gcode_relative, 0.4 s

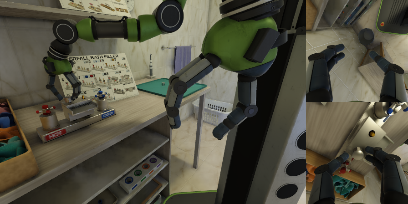R 599 -144 136, -5 0 -100, -100 6 5, 39, tips 0 -29 145, 12 27 147, -12 28 147. L 210 221 202, 37 0 -93, -93 0 -37, 60, tips 0 39 145, 12 -38 146, -12 -38 146. Base. Camera 286 413 314, -4 -93 -36, -100 5 -2

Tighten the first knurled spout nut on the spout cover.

T1 G91 G1 X0.0 Y0.2 Z-3.3 A0.0 B0.1 C-0.5 S24.6
T1 M100 (thumb) 0.0 8.2 -0.2
T1 M100 (index) 0.0 -8.3 0.0
T1 M100 (middle) 0.0 -8.4 0.0
T2 G91 G1 X0.0 Y0.0 Z0.0 A0.0 B0.0 C0.0 S60.5
